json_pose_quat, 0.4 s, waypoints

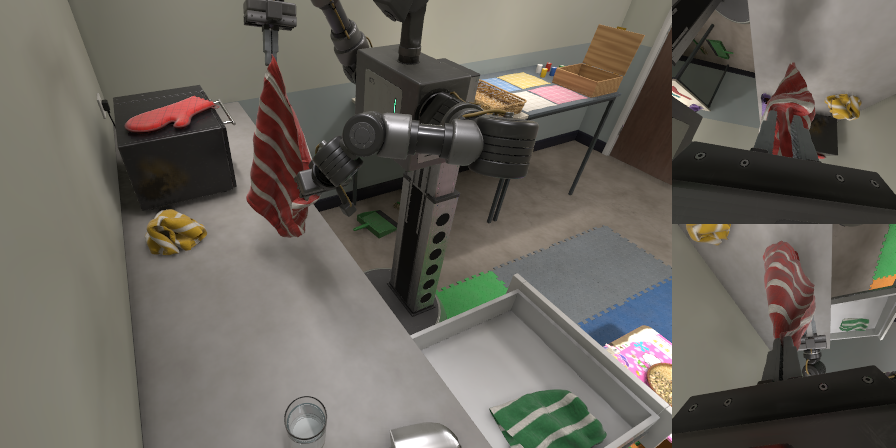R 498 95 1461, 20 40 -89, -98 8 -19, 2. L 481 281 1206, 0 -67 -74, 100 0 0, 21. Camera 766 1016 1739, -33 -70 -63, -90 43 0
{"right": {"position": [0.498, 0.095, 1.461], "rotation": [0.217, -0.674, 0.702, 0.076], "gripper": 0.002}, "left": {"position": [0.481, 0.281, 1.206], "rotation": [0.252, 0.659, 0.662, -0.253], "gripper": 0.021}}

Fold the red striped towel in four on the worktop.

{"right": {"rotation": [0.218, -0.675, 0.701, 0.076], "gripper": 0.000}, "left": {"position": [0.489, 0.302, 1.205], "rotation": [0.280, 0.647, 0.650, -0.282], "gripper": 0.040}}
